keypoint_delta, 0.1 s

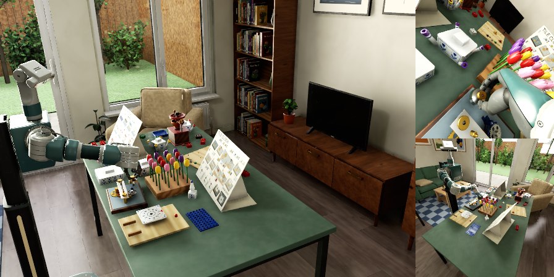R -445 943 1782, -2 100 0, 78 1 62, 21, tips 13 27 125, 23 63 125, 6 64 125, -9 41 57, -22 42 52. Base. Camera 1787, -1 38 92, 100 4 0

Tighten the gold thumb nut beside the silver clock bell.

R500499499517501492480500508t500501500i500499500m500500500l501500499 B500500500
